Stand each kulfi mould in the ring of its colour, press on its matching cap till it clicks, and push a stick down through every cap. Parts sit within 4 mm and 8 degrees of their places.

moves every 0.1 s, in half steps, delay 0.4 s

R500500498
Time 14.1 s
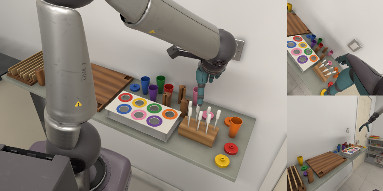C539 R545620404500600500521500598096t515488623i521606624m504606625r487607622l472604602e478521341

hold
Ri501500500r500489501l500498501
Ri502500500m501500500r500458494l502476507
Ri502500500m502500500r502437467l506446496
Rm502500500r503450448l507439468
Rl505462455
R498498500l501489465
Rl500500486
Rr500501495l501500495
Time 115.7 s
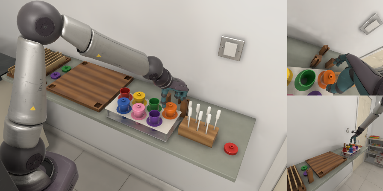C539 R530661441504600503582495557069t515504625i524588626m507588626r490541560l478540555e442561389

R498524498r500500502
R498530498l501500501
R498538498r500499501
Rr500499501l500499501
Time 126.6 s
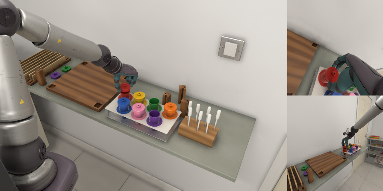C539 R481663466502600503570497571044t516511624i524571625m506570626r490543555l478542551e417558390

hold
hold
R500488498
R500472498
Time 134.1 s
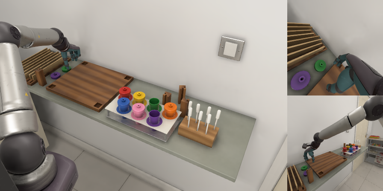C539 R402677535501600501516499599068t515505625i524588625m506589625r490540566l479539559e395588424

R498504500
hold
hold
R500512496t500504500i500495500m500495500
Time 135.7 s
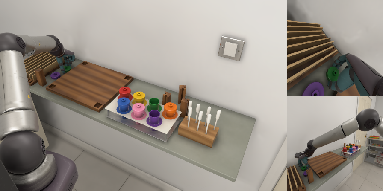C539 R393688540500600500512500599047t515514625i524576625m506576625r490540566l479539559e392600431

R546414462500506500500t501510499i500494499m500495499r500500497
R574422443500508500500r500500497l500500498
R594444425500510500500t500509499r500500497l500500498
R607464414498510500500r500500497l500501498
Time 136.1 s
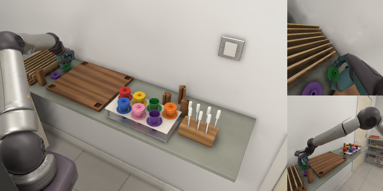C539 R394684540500600500512499599046t515515625i524576625m506576625r490540564l479539558e392598430

R609474410498512500500
R611478411500514500500r500501497l500501498
R611478411500514500500
R614478409500514500500
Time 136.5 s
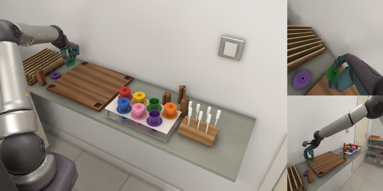C539 R406672531500600501516499599045t515515625i524575625m506575625r490540561l479539555e396585423

R614480409498516500500r499501498l500501498
R612480409498516500500
R612480409500516500500
R612478409500518500500r500502499
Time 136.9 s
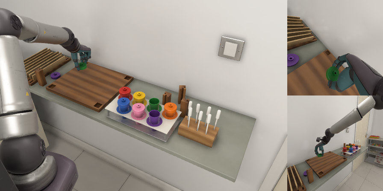C539 R424669516500600501524499597045t515515625i524575625m506575625r490541558l479541553e404574414

R614480409500518500500
R611480411500518500500e535474453
R613480411498518500500
R611480411498516500500
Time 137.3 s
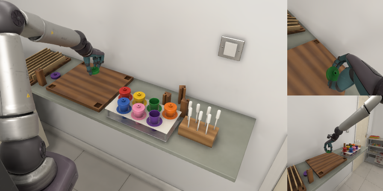C539 R443666501500600500533500594045t515515625i524575625m506575625r490542556l478542551e412566405

R614480409500516500500
R612480409500516500500
R611478411500516500500
R611480411500516500500
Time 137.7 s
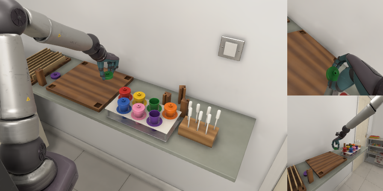C539 R459663488500600501541499591045t515515625i524575625m506575625r490543556l478542551e418561396

R611480411500514500500
R612480409500514500500
R611480411498512500500
R609486412498510500500
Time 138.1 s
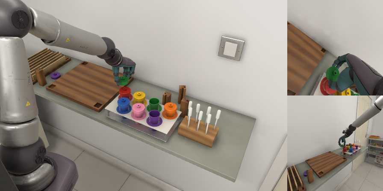C539 R480659472500600500551500586045t515515625i524575625m506575625r490543556l478542551e425557388

R600494420500508500500
R575516437500506500500
R546532460
R522530480
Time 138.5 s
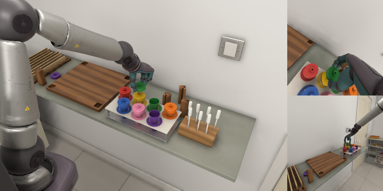C539 R499656457500600500557500582045t515515625i524575625m506575625r490543556l478542551e431556382

R507518491500502498500
hold
hold
hold
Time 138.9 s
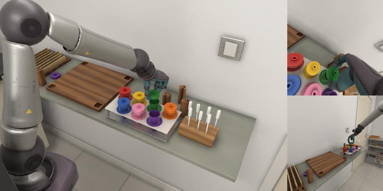C539 R510659447500600500560500580045t515515625i524575625m506575625r490543556l478542551e437557380

hold
hold
hold
hold
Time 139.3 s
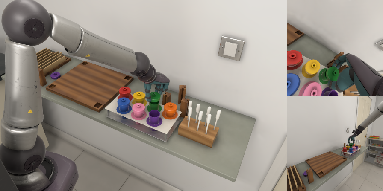C539 R511660447501600500560500580045t515515625i524575625m506575625r490543556l478542551e439557381

hold
R500510502
R499522506500500502500
R499530506
R500530504
R500528500
R498524498
hold
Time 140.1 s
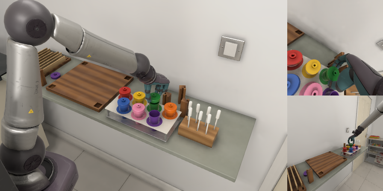C539 R511662448500600500560500580045t515515625i524575625m506575625r490543556l478542551e440557381

hold
hold
R500500498
hold
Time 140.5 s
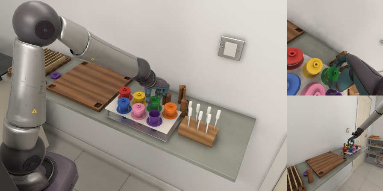C539 R511667448500600500560501580045t515515625i524575625m506575625r490543556l478542551e443559383

hold
hold
R498498498t501507499i499496500m500496499
Rt500502500i500499500m500499500
Rt500499500i500501500m500501500
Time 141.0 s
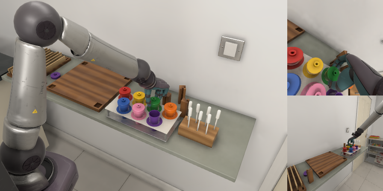C539 R511668448500600500560500580045t515515625i524575625m506575625r490543556l478542551e444559383

R500494498t500497500i500503500m500503500
R500480500t500495500i500505500m500505500
R504462502502500498500t500489500i500512500m500512500r500498504l500499504
R514450518509500493500t500493500l500499503
R525450531517500488500r500498507l501498506
R531468535520500486500m500502500r500499504l500499503
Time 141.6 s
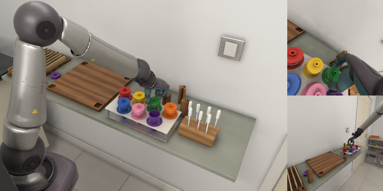C539 R511667448500600500560500580048t515514625i524576625m506576625r490543556l478542551e443559383

R527486531517500490500r500500504l500500503
R518504520r500500502l500500502
R509512509504500496500r500500502e520506502
R502520502r500500502e518506504
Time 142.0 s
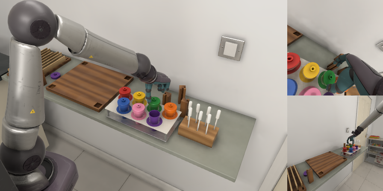C539 R513661451503600504560495580068t515505625i524588626m506588625r490541560l478540555e442558381

R498524500l501500501e518506500
R498528498r500499501e524508496
R498534498t500501500e531510495
R498534500e531510493
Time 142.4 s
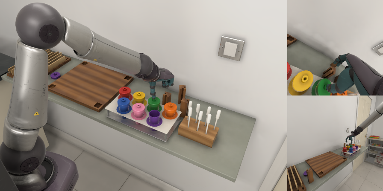C539 R517660455507599511560487579069t515505625i524588625m506588625r490541564l478539558e446559380

R496530504t499501500e527508491
R497508506t498499500e507502491
R497484506e491496489
R501478506t499497501e491494487
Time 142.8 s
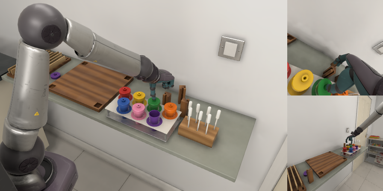C539 R517661455508599511560487579069t516505624i524588625m506588625r490540566l479539559e447559381

Rt499497501e495494487
R500484498t500499500
hold
Rt501501500
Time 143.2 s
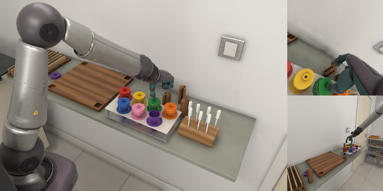C539 R517662455507599509560489579066t515507624i524588625m506588625r490540566l479539559e446559382

hold
R496488500
R490470503
R466462515500498500500
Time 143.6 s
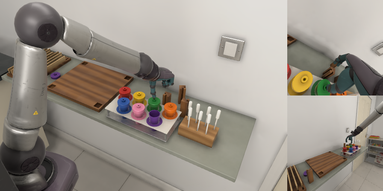C539 R517659455508599511560487579069t514505624i524588625m506588625r490540566l479539559e445559381

R435470532500496500500
R405488547498494502500
R386506555498492502500
R380516558498490502500
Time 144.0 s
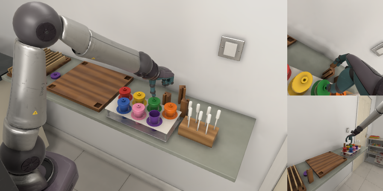C539 R517657456508599511560486579068t515505625i524588625m506588625r490540566l479539559e443558381

R377520560498490502500
R377520560498490502500
R375520560496488502500
R375520560496488502500
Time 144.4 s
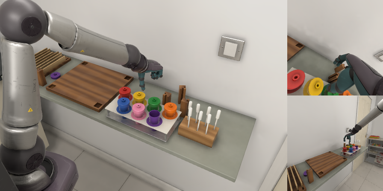C539 R504654463507599511558487581068t515505625i524588625m506588625r490540566l479539559e435556382

R375520560496486502500
R377520560498486502500
R377520560498486502500
R377520560498486502500
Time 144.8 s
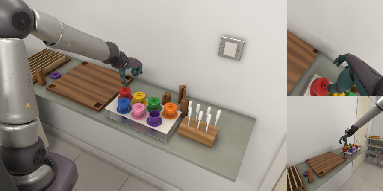C539 R483658473506599509553489584068t515505625i524588625m506588625r490540566l479539559e426557386

R377520560496486502500
R377520560496486502500e422532538
R377520560496486502500e422534538
R377520560496486502500e426536535
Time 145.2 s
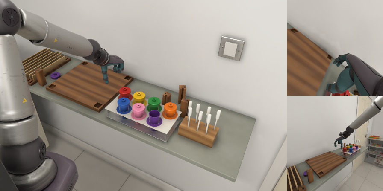C539 R463661483504600508546491588068t515505625i524588625m506588625r490540566l479539559e416559392

R377520560498486502500
R379520560498488502500
R379520560498488502500
R377520560498488502500
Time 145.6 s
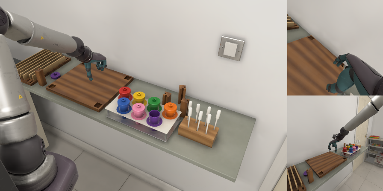C539 R445665492503600505540494592068t515505625i524588625m506588625r490540566l479539559e403564399

R377520560498488502500
R379520560498490502500
R379520560498490502500
R382524559498490502500
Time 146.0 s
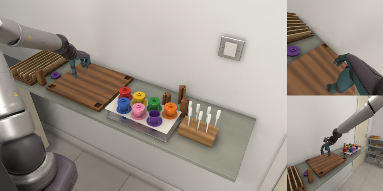C539 R421669504502600503532496595068t515505625i524588625m506588625r490540566l479539559e392570404

R386530555498492502500
R407538543498494502500
R439546528500496502500
R469542513
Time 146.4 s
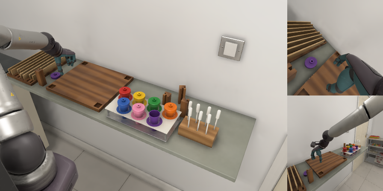C539 R401672515501600502526498597068t515505625i524588625m506588625r490540566l479539559e382579410

hold
hold
hold
hold
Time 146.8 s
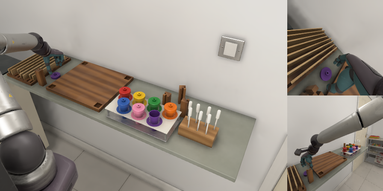C539 R384678523500600500522500598068t515505625i524588625m506588625r490540566l479539559e375590415

hold
hold
R504498498
hold
hold
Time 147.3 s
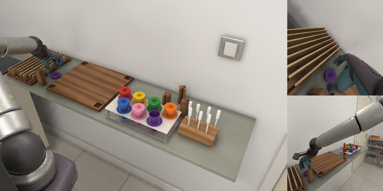C539 R383682524500600500522500598068t515505625i524588625m506588625r490540566l479539559e375592416

hold
R502512496t500504500i499495500m500495500
R505528494
R505534494t500504500i500495500m500495500
R502530496t500504500i500495500m500495500
R502518498500500500500t500504500i500495500m500495500
Rt500504500i500495500m500495500
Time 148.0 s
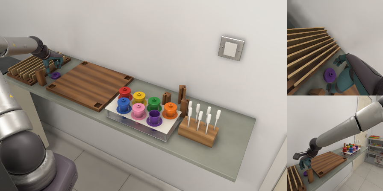C539 R383682524500600501522500598066t515506625i524587625m506587625r490540566l479539559e375592416

Rt500504500i500495500m500495500
Rt500504500i500495500m500495500
Rt500504500i500495500m500495500
R502494496t500499500i500500499m500498500
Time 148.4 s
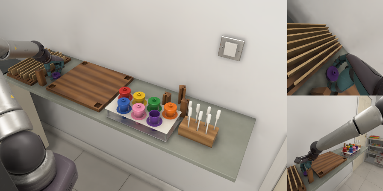C539 R383688524500600500521500598054t515511625i524580625m506580625r490540566l479539559e374594418

R502476496t500505499i500498499
R509454493500502500500t500510499i500497500m500497499r500500497l500500498
R530432477500506500500i500496500e501464470
R555424457500512500500t500510499i499494500m500495499r500500497l501500497e504450458
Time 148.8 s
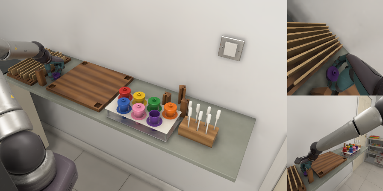C539 R383688524500600500522500598046t515514625i524575626m506575626r490540566l479539559e374594418

R581436438500518500500i499494499r500500497e509442451
R598452425500524500500t501509499r500500497l501501498
R609468418500528500500r500500497l500500498
R613474415498530500500
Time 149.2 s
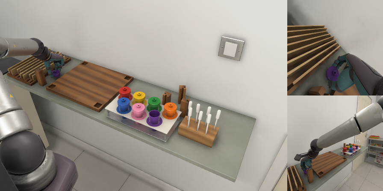C539 R385682523500600500523500597045t515515624i524576626m506575626r490540564l479539558e375591416

R613476415498532500500r500501497l500500498
R613476415498534500500
R613476415500538500500
R613476415500538498500r499501498l500501498
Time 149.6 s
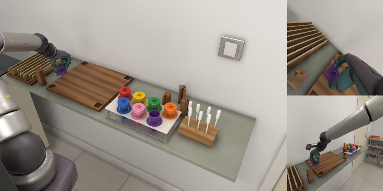C539 R399673512500600500534500594045t515515624i524575625m506575626r490540561l479540555e377581407

R613474415500540498500
R613474415500542500500
R613476413500542500500r500502499l500501499
R615476413498542500500e495496489
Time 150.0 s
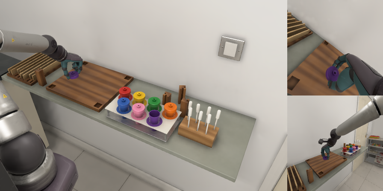C539 R418670498500600500552500585045t515515624i524575625m506575626r490540558l479540553e379575400

R613476415498542500500
R613476415498544500500
R613476415500544500500
R615474415500544498500
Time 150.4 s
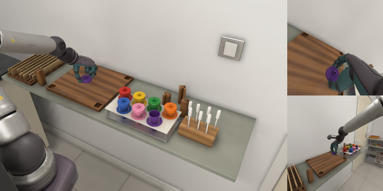C539 R434666486500600501568500573045t515515624i524575625m506575626r490541556l478541551e379572396

R615476415500542498500
R613476415500540500500
R613476413500538500500
R613476413500538500500
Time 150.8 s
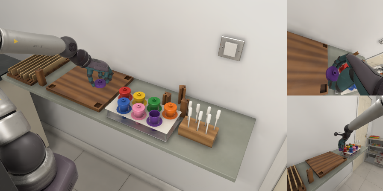C539 R455662470500600500586500551045t515515624i524575625m506574626r490543556l478542551e379571395

R613476413500536500500
R613476415500534500500
R613476415500532500500
R613478415498528500500
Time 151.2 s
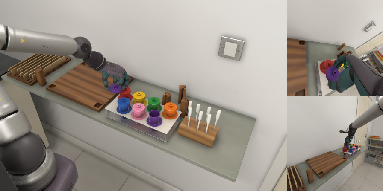C539 R474658456500600500595500530045t515515624i524575625m506575626r490543556l478542551e383570398

R609492418498526498500
R598512425500522498500
R570534447
R540544466
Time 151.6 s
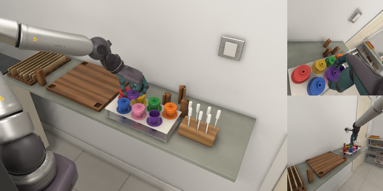C539 R491654444500600501599500512045t515515624i524575625m506574626r490543556l478542551e391569402

R516536483500502500500
hold
hold
hold
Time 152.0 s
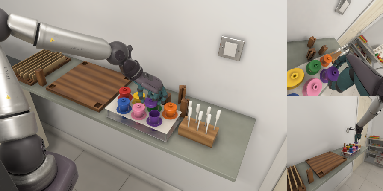C539 R508654431500600500600500497045t515515624i524575625m506575626r490543556l478542551e403569407

hold
hold
hold
R500500498
